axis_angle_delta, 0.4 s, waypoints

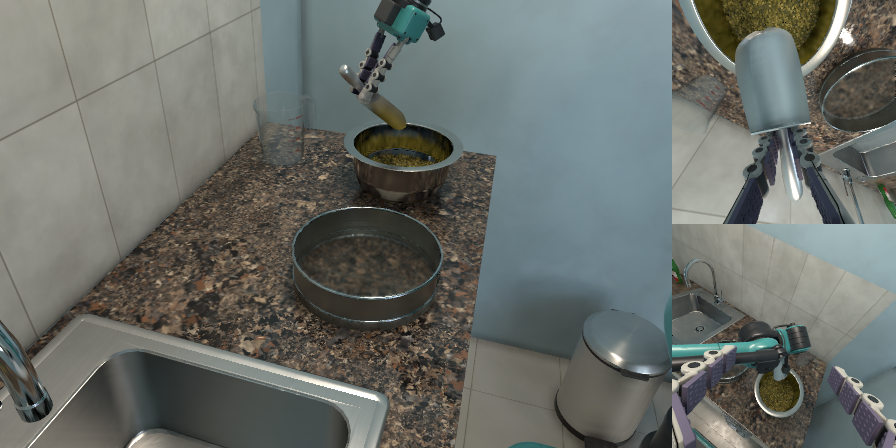R 446 -264 577, 81 28 -51, 38 -92 9, 116. L 694 -189 256, 39 25 -88, -76 64 -16, 16. Camera 462 721 599, 24 -79 -57, -95 -30 1

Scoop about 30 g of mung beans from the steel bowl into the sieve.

right position: 0.0 0.0 0.0; rotation: -0.44 -0.80 0.41 0.1
left position: -1.1 -2.6 -0.5; rotation: 0.58 -0.41 -0.70 9.8; gripper: 0.0
